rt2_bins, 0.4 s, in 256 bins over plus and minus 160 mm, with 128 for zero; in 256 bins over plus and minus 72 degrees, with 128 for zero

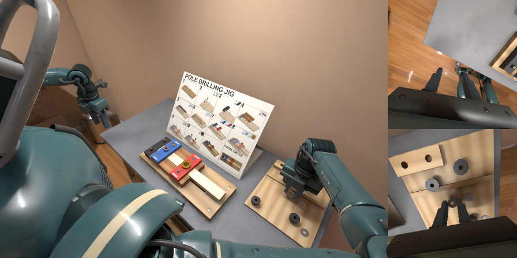R 475 -439 40, 1 0 -100, -25 -97 0, 21. L 364 305 143, -1 0 -100, 1 -100 0, 47. Base. Camera 35 -318 618, 65 37 -66, 48 -88 -2

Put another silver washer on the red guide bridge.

0 120 192 146 128 128 128 254 128 128 128 128 128 128 147 128 128 128
